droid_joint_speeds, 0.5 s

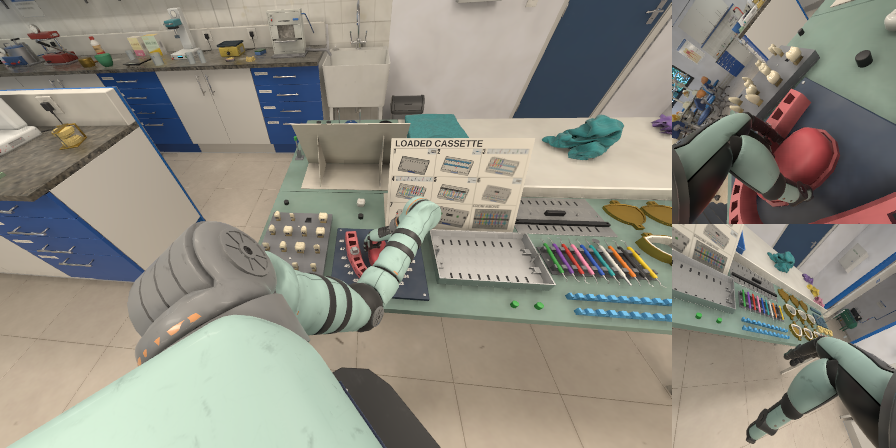R joints 36 -13 18 131 59 -164 56, 439 -225 1041, 0 0 -100, 100 0 0, 81, tips 13 -10 103, 18 89 104, 3 90 105. L joints 37 -5 30 73 11 -151 172, 436 357 815, 1 1 -100, 72 -70 0, 39, tips 12 -3 104, 12 -74 105, 5 -37 57. Torso joints 301. Base. Head 52 45. Camera 79 64 1429, 39 55 -74, 78 -62 -6

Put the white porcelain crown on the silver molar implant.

[0.00, 0.00, 0.00, 0.00, 0.00, 0.00, 0.00, 0.00, 0.000, 0.000, 0.000, 0.000, 0.000, 0.000, 0.000, 0.000, 0.000, 0.07, -0.07, 0.10, 0.14, -0.06, -0.15, -0.04, 0.52, 0.000, 0.000, 0.000, 0.002, 0.001, 0.000, 0.000, -0.002, 0.006, 0.000, 0.000, 0.000, 0.000, 0.00, 0.00]
